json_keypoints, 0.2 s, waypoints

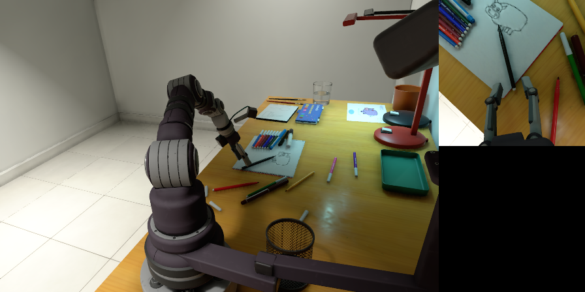R 401 41 44, 34 -25 -91, -59 -81 0, 33. Camera -326 -233 471, 81 38 -44, 40 -92 -7
{"arm": {"points": [360.6, 71.4, 152.4, 416.9, 62.5, 43.5, 385.7, 19.9, 43.7]}}

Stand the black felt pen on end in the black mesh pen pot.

{"arm": {"points": [362.0, 71.8, 137.4, 415.9, 59.7, 28.5, 389.4, 23.5, 28.7]}}
